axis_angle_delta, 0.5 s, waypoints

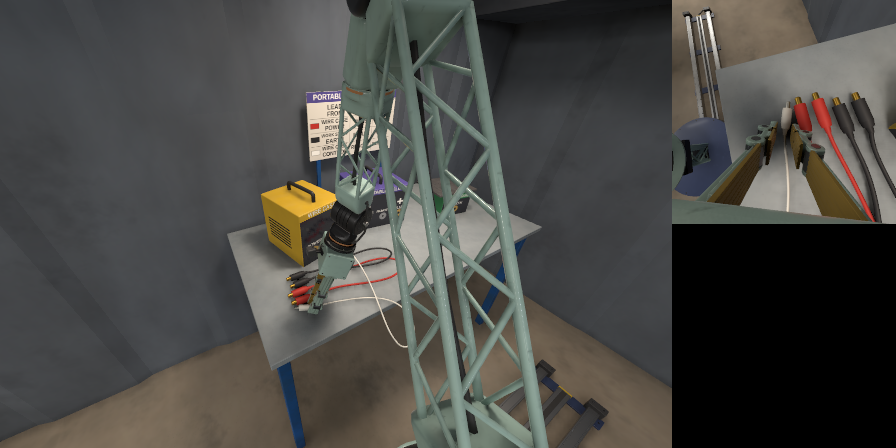R 562 -36 29, 9 33 -94, 91 -40 -6, 28. Base. Camera 58 166 678, 74 -41 -54, -49 -87 0

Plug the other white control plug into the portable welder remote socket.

position: 0.9 2.1 0.0; rotation: -0.85 0.44 -0.29 0.1; gripper: 0.1
base: 0.0 0.0 0.0
